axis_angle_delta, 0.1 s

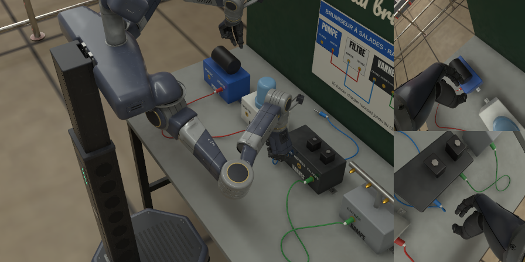R 413 -305 132, -10 56 -82, 14 -81 -57, 24, tips 14 28 124, 23 67 125, 6 67 125, -10 41 64, -22 40 57. L 528 102 284, 8 -27 -96, -13 -96 26, 25, tips 15 -27 124, 23 -66 125, 6 -66 125, -10 -40 66, -21 -39 59. Base. Camera -340 -1293 1393, 31 65 -69, 88 -47 -5

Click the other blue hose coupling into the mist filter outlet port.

right position: 4.2 3.2 1.3; rotation: -0.46 -0.17 0.87 14.9; gripper: 2.4; thumb: 0.0 -0.1 0.0; index: 0.0 0.0 0.0; middle: 0.0 0.0 0.0; ring: 0.0 0.0 0.1; little: 0.0 0.0 0.0
left position: 0.2 0.1 -0.1; gripper: 2.4; thumb: 0.0 0.0 0.0; index: 0.0 0.0 0.0; middle: 0.0 0.0 0.0; ring: 0.0 0.0 0.0; little: -0.1 0.0 0.0
base: 0.0 0.0 0.0
